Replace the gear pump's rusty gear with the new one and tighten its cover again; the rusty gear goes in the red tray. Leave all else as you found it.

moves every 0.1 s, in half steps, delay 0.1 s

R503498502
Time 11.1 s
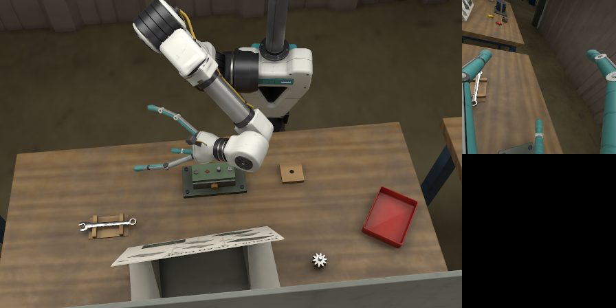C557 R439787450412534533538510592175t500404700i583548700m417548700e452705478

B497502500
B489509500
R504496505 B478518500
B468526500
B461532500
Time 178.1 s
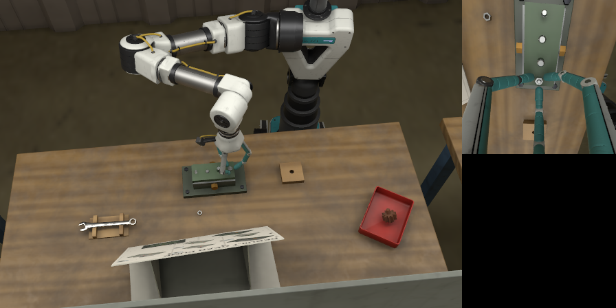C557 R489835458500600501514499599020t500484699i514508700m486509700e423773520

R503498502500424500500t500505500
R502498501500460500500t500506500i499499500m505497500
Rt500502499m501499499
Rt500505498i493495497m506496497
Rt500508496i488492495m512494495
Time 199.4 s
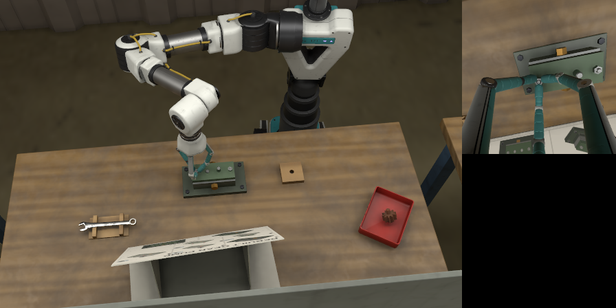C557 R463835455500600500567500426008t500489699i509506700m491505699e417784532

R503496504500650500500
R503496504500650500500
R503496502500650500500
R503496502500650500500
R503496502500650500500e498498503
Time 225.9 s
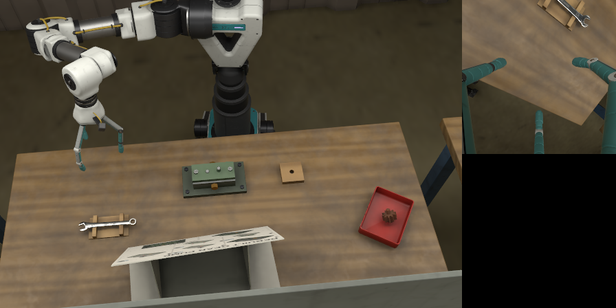C557 R389818462492597479404487475122t500434699i559534700m441534700e346781547

R509486484486414533500t500512500i490494500m510494500
R509488484489414537500t500512500i490494500m510494500
R511488483488414539500t500512500i490494500m510494500
R511490481491414541500t500512494i490494500m510494500
R511488481495416543500t500512484i490494492m510494493
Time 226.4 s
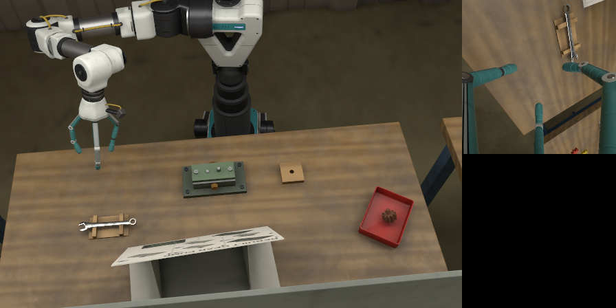C557 R391816457486592463442462428084t500454699i543525700m457525700e346782549

R509490480495418545500t500512474i489494482m510494483
R513490477497418546500t500512475i490494472m510494473
R511492476501418548500t500511485i491495477m509495476
R512492475503418549500t500510494i492495486m509495485
R511494472504420550500t500502499i492496496m508496495
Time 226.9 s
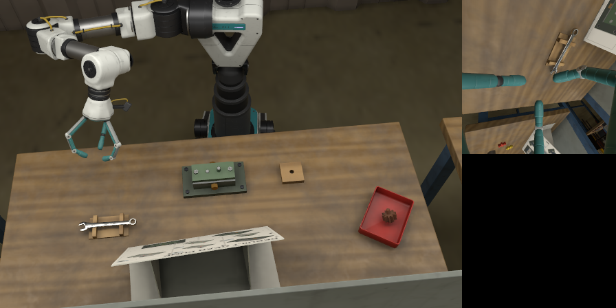C557 R392814451482586452506452413043t500474668i525514670m475514670e346783548

R511494472507420550500t500503500i498499499m502499499e501500494
R510496469509422550500t500501500i499500500m501500500e502496492
R511496467510422551500t500504498i497499498m503498498
R512496466513422551500t500501500i499499500m501499500
R512496466513420551500t500502499i498499499m502499499
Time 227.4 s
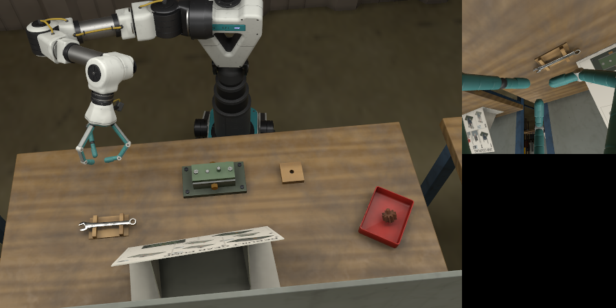C557 R394813444482582446567470432031t500479667i519511667m481511667e347782545

R510498465516420550500t500499501i500500501m500500501
R510500465519420549500
R510500465521422548500
R511500463525422546500e513486468
R510500465526420544500
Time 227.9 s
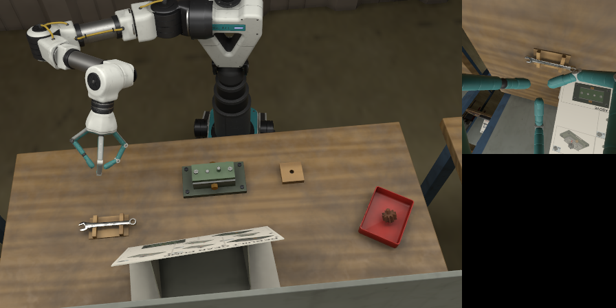C557 R396813437484583447598506479030t500479667i519511668m481511668e349781539

R510502465528420541500
R509504466532420538500
R510506465534418534500
R510506465535418531500
R509506466536416526500
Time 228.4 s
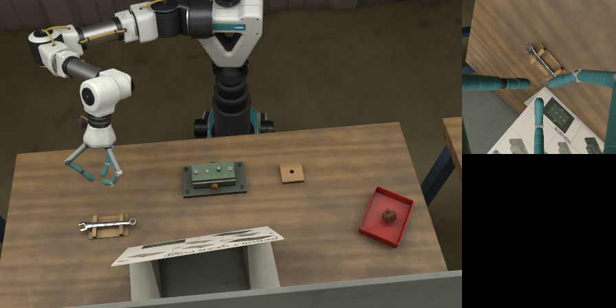C557 R397815430487589456590529533030t500479667i519511668m481511668e353778531

R507506467538416523500e538476443
R508508465539416517500
R507512467540416515500
R509518466538414510500
R508532465538414505500
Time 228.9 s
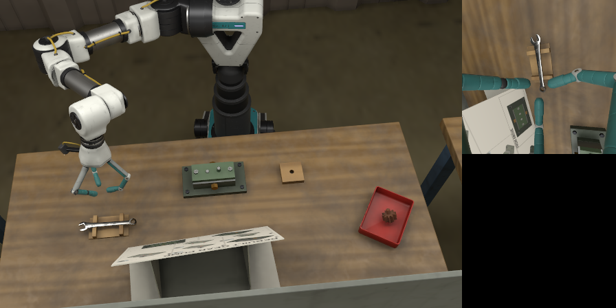C557 R399818423494597478544522587030t500479667i519511668m481511668e364773516

R507546467536416501500
R507570474528430499500
R506590481520446497500e529530464
R503590490510468499500
R502578496
